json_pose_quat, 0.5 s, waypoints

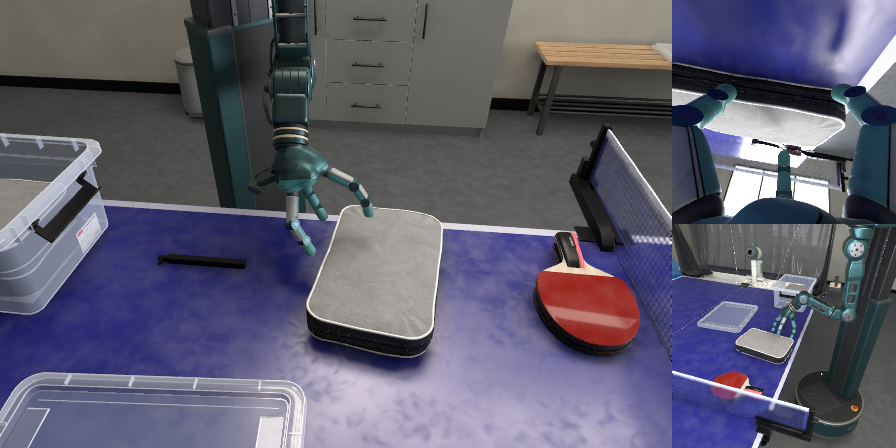R 378 -136 70, 46 24 -86, -28 95 12, 121, tips 0 -69 153, 59 34 153, -60 34 153. Camera 894 -543 601, -60 49 -63, 63 78 0
{"arm": {"position": [0.378, -0.136, 0.070], "rotation": [0.251, -0.122, 0.956, 0.093], "gripper": 0.121, "thumb": [0.000, -0.069, 0.153], "index": [0.059, 0.034, 0.153], "middle": [-0.060, 0.034, 0.153]}}

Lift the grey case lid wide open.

{"arm": {"position": [0.393, -0.127, 0.044], "rotation": [0.251, -0.120, 0.956, 0.092], "index": [0.060, 0.034, 0.153]}}
